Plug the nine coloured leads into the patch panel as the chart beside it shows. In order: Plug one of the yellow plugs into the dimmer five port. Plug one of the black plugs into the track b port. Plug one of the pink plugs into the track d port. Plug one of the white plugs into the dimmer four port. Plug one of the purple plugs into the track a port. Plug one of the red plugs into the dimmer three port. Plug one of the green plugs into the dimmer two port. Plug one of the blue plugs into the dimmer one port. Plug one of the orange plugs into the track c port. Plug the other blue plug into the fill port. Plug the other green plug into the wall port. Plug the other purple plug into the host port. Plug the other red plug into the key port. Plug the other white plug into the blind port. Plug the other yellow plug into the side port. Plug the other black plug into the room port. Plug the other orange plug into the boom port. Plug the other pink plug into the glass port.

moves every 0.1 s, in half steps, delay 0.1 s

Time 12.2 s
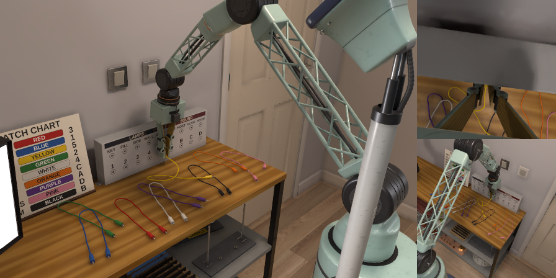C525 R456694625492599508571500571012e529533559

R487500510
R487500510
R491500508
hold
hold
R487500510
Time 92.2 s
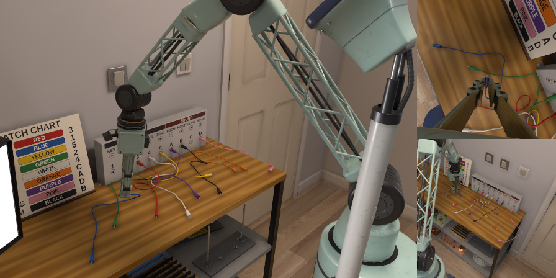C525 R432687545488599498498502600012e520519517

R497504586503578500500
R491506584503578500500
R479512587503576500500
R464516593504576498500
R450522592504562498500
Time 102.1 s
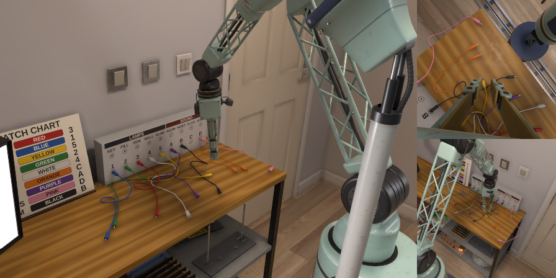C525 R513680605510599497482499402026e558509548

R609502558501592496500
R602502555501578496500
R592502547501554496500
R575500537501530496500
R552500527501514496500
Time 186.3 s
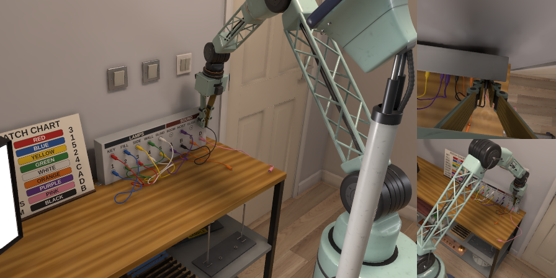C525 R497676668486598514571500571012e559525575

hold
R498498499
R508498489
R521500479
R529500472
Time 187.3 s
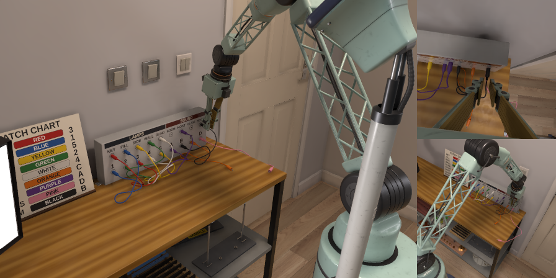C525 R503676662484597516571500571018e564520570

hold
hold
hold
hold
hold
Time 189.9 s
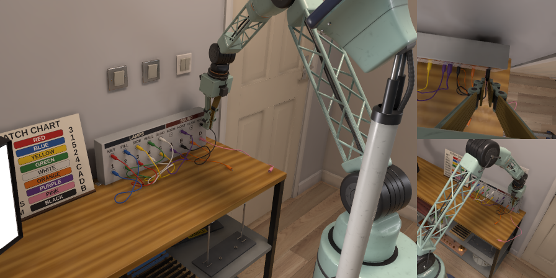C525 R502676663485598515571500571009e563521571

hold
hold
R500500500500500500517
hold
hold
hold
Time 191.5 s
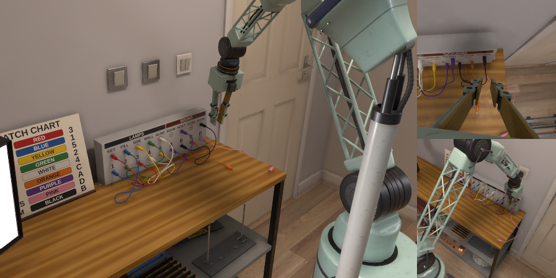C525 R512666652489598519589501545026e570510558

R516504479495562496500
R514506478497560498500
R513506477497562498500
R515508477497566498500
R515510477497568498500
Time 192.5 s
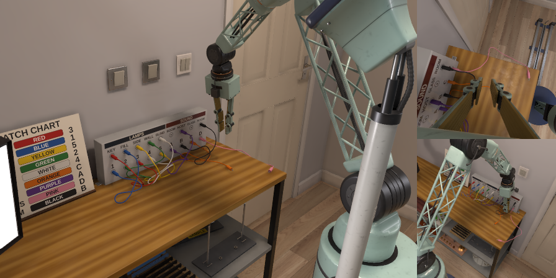C525 R520671638512599511564501423026e563511556

R513516467496588502500
R513516467496590502500
R511518466498590503500
R513518467499592502500
R513518467499592502500
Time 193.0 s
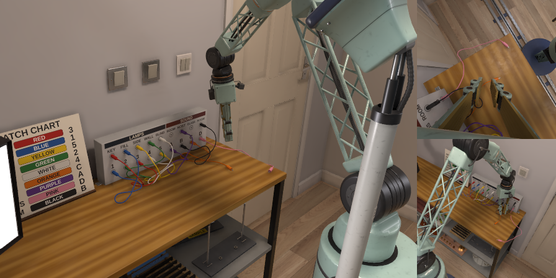C525 R523675630514599499486501401026e562513558

R511520468498588503500
R511518468499576504500
R510516470500562503500
R509514472500542500500
R508514476499524502500
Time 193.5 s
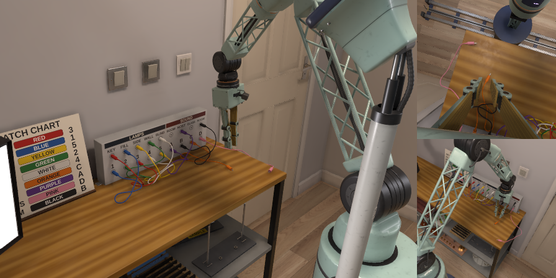C525 R526679622510599493436501423026e565512559

R504508485499510502500
R504502495
hold
hold
hold
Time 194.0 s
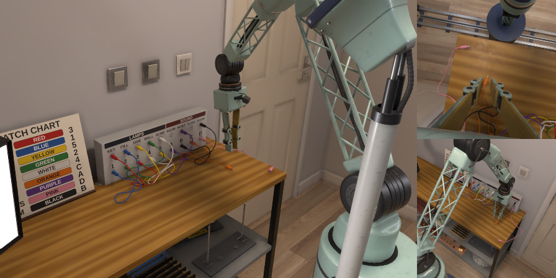C525 R527680621509599492432500426026e565512559

R500500500500496500500
R500500500500482500500
R500500500500464500500
R500500500500440500500
R500500500501418498500
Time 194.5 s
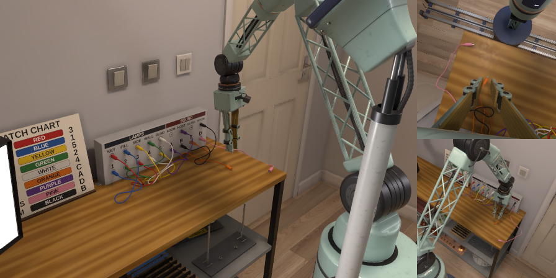C525 R527681621510599494454499411026e565512558

R498498499501408498500
R497500500500406500500
R500500500500406500500
R500500500500408500500
R500498500500412500500
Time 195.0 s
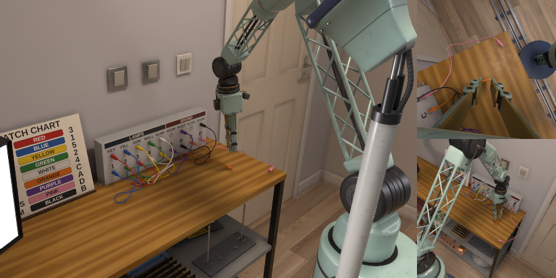C525 R527680621511599505544500410026e564509553

R500500500500416500500
R499500502500418500500
R500500500502422501500
R500500500500424500500
R501500498500426500500
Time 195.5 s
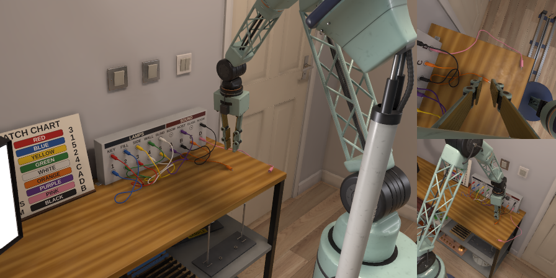C525 R526680621505599511593500463026e567507550

R497500500500428500500
R500498500500432500500
R500500500500434500500
R500500500500436500500
R500500500499436502500
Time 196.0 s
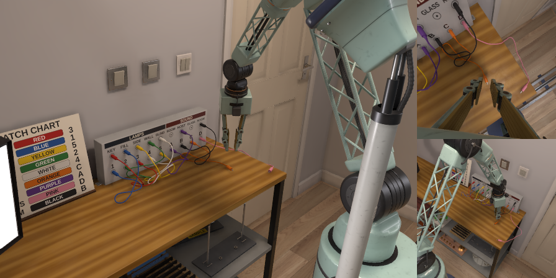C525 R526680621498599512598499518026e570505549

R500500500499436502500
R500500500500436500500
R498500499500436500500
R500500500500436500500
R500500500500436500500
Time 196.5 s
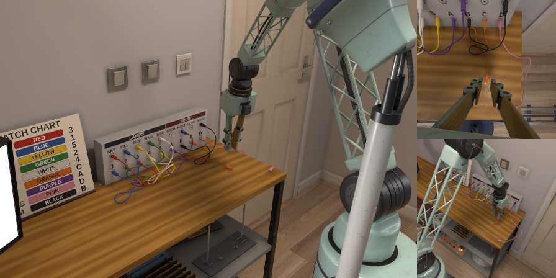C525 R526680621491599509567500574026e573505550

R498500499500436500500
R500500500500436500500
R500500500499436502500
R500500500499432502500
R500500500500428500500
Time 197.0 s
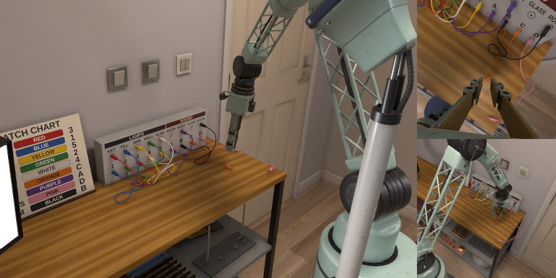C525 R526680620488599503519500598026e575506553

R500502500500428500500
R500500500500426500500
R500500500500422500500
R500500500500418500500
R500502500500416500500
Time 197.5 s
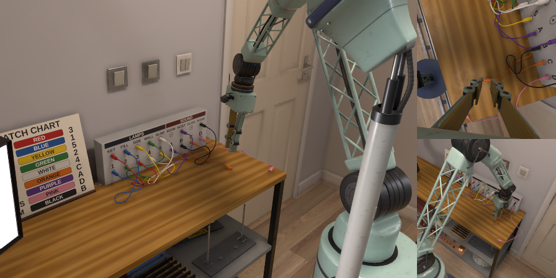C525 R526680620489599494451500587026e574508557

R500500500498412499500
R498500499498408499500
R500500500500406500500
R501502498500406500500
R500500500500410500500
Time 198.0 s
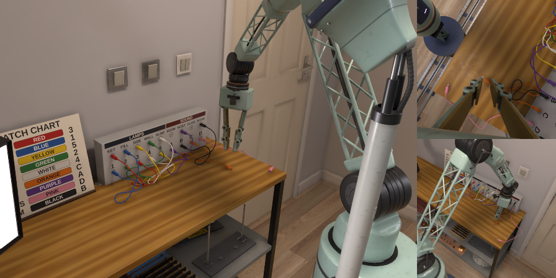C525 R526680620497599488402500521026e570511560

R498500499500422500500
R500500500500436500500
R500500500500454500500
R500500500500472500500
hold
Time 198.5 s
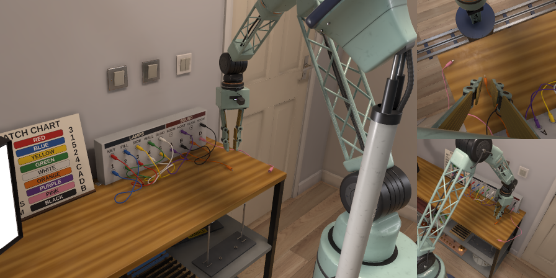C525 R526680620504599488405500469026e567512561

hold
hold
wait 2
R499522504
R497544510
R495570514
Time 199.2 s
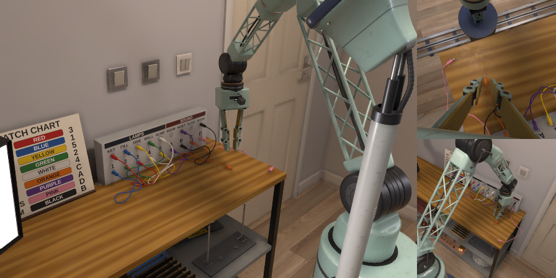C525 R526683621504599488405500468026e565514563

R496578512
R498576509
R499562504
R500542500
R500530500
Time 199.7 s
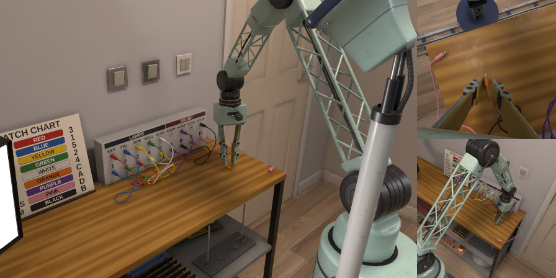C525 R525702623504599487405500469026e559524574

R500516500
hold
R499500502502498501490
R499500502500498500474
R500502500500500500500
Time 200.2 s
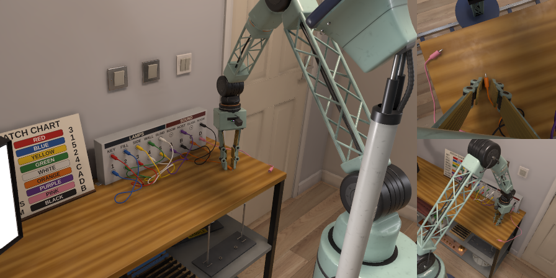C525 R525704623504599488405500468022e559525574

hold
hold
hold
hold
hold
R500474500500502500500
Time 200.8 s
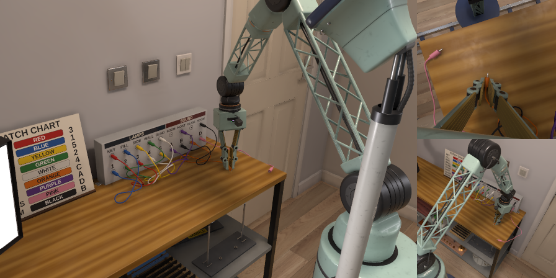C525 R525704623504599488405500468012e559525574

R497446498500510500500
R486426495500540500500
R474430495500572500500
R460440493498586499500
R454452490497588500500
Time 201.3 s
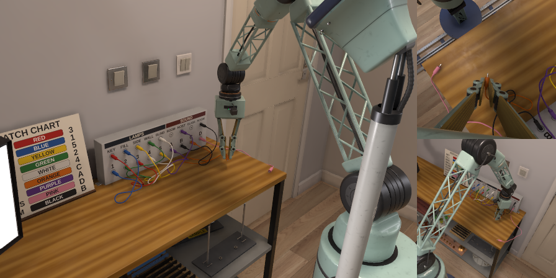C525 R519687622498599489402500520012e564516565

R450466490499586502500
R450474490499582502500
R448478488500580503500
R450480490499578502500
R453480489500576503500
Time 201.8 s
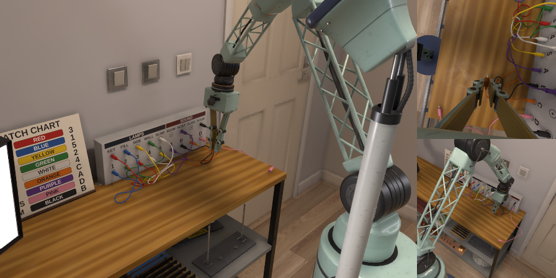C525 R507681619491599492436500577012e562513558

R452484494500574503500
R452484494500570503500
R451484498500568500500
R454486500500568500500
R456488504500566503500
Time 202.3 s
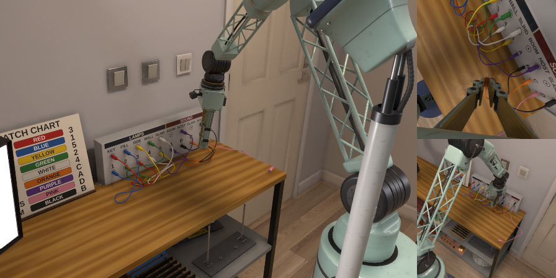C525 R493676618489599500502500600012e558511553

R457490507500564503500
R454492510500564503500
R455496516500566500500
R454496520502566501500
R450498530502558501500
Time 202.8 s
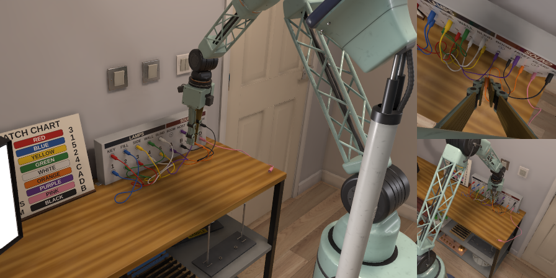C525 R481674622490599507558500581012e552513551

R438504546502542501500
R437508553502526501500
R452508544
R471504528
R488502513
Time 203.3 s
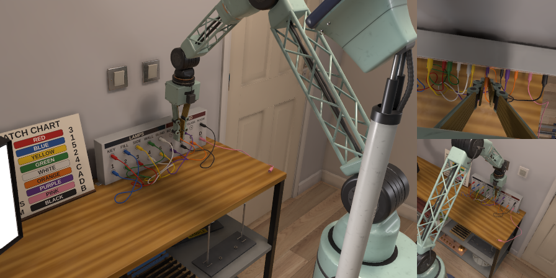C525 R470676632492599508571500571012e543522557

hold
hold
hold
hold
hold
R499500502502500501500
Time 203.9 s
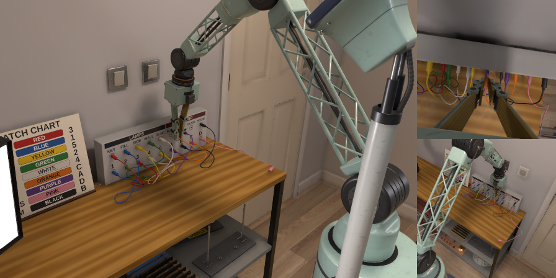C525 R469676632491599509570500571012e543522557

R499502502507500508500
R500502500512500511500
R501502498513500515500
R499502502512500511500
R495502506
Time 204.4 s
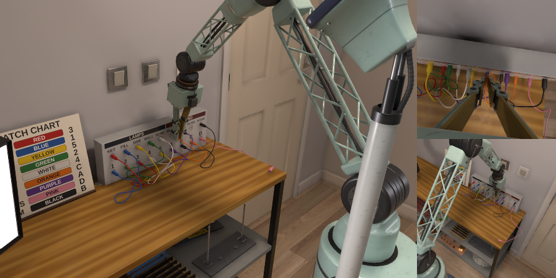C525 R469677633482597518570500571012e546518554

R492500507502500501500
R491500508
R491498508
R491500508
R489498512
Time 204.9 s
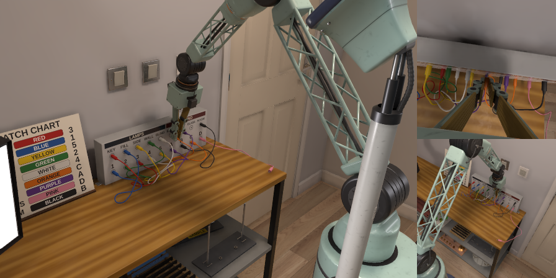C525 R467677634483597518571500571012e545519555

R490498510
R489498512
R486500512
R485500513
R483500515
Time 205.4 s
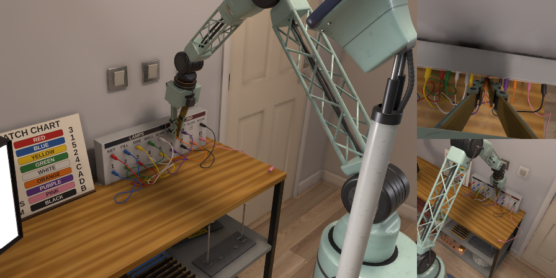C525 R466676636483597517571500571013e544520556

R486502515
hold
R499502502500500500500
R500502500502500501500
hold
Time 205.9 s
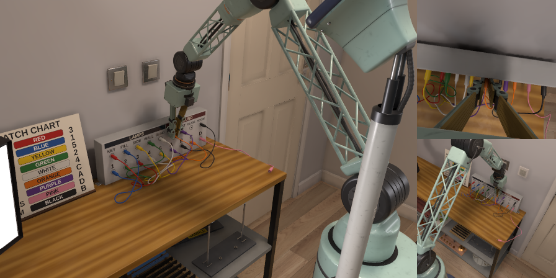C525 R465676637483597517571500571012e544520556

hold
hold
hold
R497502500502500501500
R492502507502500501500
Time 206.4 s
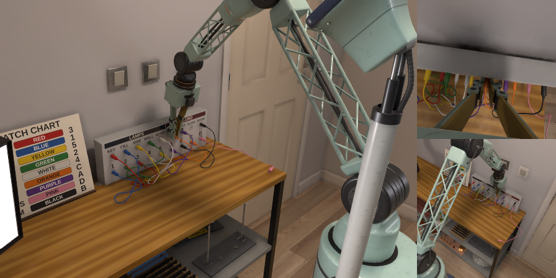C525 R465677637482597518571500571012e544520556

R486502512
R485502513
hold
hold
R483504515
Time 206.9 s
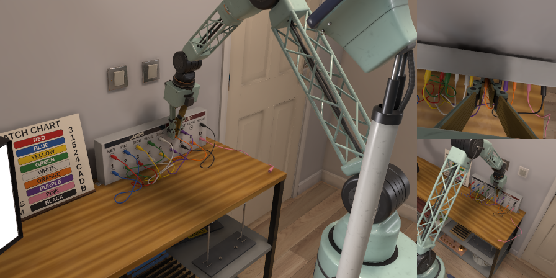C525 R465676637484597517571500571012e544521557

R481504518
hold
hold
R490502510
R496502502504500505510
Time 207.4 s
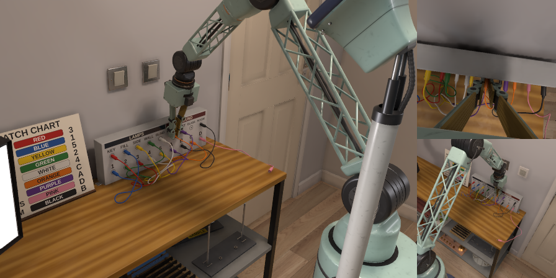C525 R465676637483597517571500571012e544521557

R497502500504500505506
hold
hold
R500500500
R509500492
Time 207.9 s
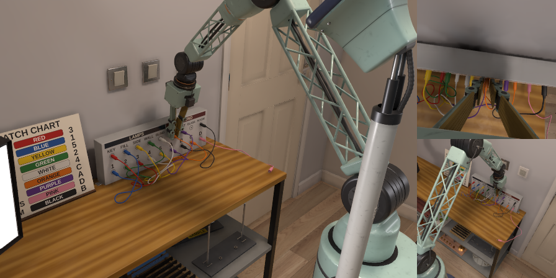C525 R465677636482597518571500571018e545520556

R520500480
R528500473
R528500473
R518500483
hold
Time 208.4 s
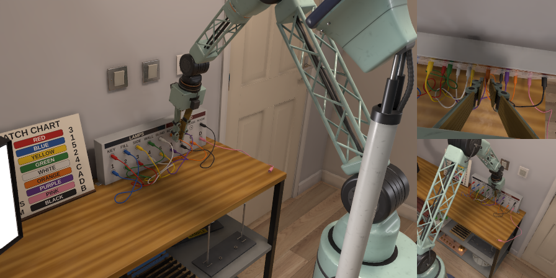C525 R471676631481596519571500571018e548516552

hold
R500500500498500499491
hold
hold
hold
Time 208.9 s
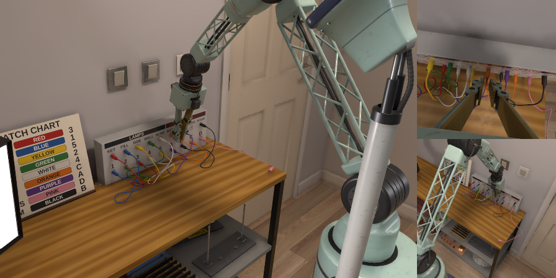C525 R471677631482597518571500571009e548516553

hold
hold
R495500504
R492500507
R491500508
R490500510
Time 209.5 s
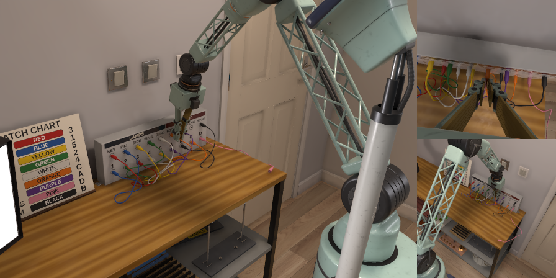C525 R470676631482597517571500571009e547517553

R488500513
R485502516
R481502518
R479502521
hold
